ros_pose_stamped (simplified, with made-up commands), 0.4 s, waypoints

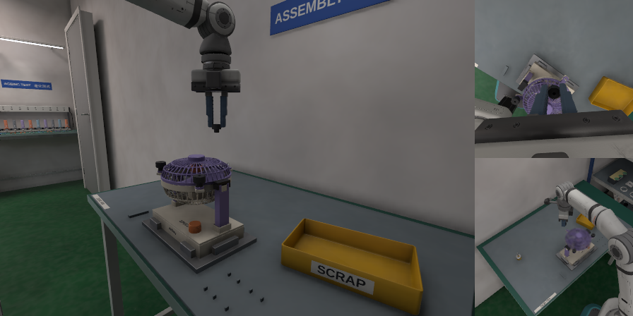R 561 -239 250, -1 0 -100, 46 -89 0, 19. Base. Camera 98 -593 275, 83 53 -19, 54 -84 1
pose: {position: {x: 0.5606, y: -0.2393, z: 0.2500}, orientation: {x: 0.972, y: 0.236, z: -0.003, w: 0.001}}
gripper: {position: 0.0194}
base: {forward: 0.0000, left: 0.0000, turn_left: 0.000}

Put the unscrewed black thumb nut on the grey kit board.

pose: {position: {x: 0.5671, y: -0.1244, z: 0.2144}, orientation: {x: 0.997, y: 0.075, z: -0.003, w: -0.001}}
gripper: {position: 0.0105}
base: {forward: -0.0004, left: 0.0000, turn_left: 0.000}
